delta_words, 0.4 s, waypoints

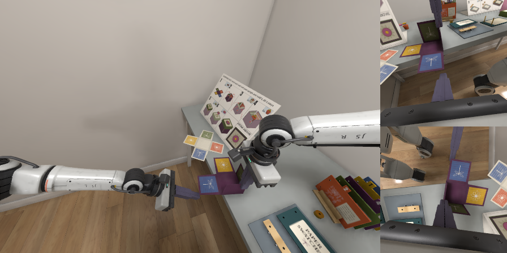R 193 457 207, 0 100 -2, -6 2 100, 0. L 23 558 207, 79 62 5, 6 0 -100, 0. Base. Camera 1315, 0 65 76, 100 0 0

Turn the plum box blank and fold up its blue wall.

R right 0 L right 11 up 30 away 1 tipaway 0 B500500500
